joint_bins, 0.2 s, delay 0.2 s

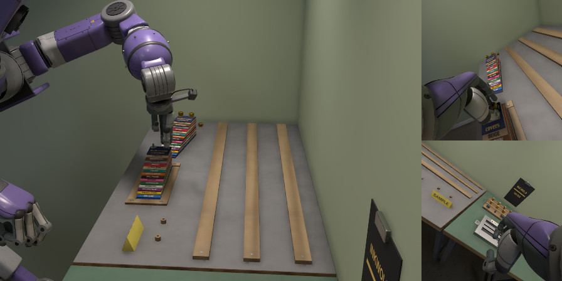R joints 132 117 -85 130 -94 67 -165, 349 -432 123, 0 0 -100, 100 0 0, 16, tips 17 25 107, 17 69 108, 6 44 74, -10 40 66. L joints 146 22 -121 98 102 -104 166, 489 163 82, 0 2 -100, 17 -99 -2, 19, tips 15 -30 124, 24 -64 126, 7 -63 125, -10 -40 66. Torso joints 354. Base. Camera 706 -1086 558, -7 93 -35, 100 8 0

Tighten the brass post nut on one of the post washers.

128 127 128 129 127 128 130 43 128 128 128 128 128 128 128 128 128 128 128 128 140 111 97 116 162 144 127 50 128 128 128 128 128 128 128 128 128 128 128 128 128 128 128 128
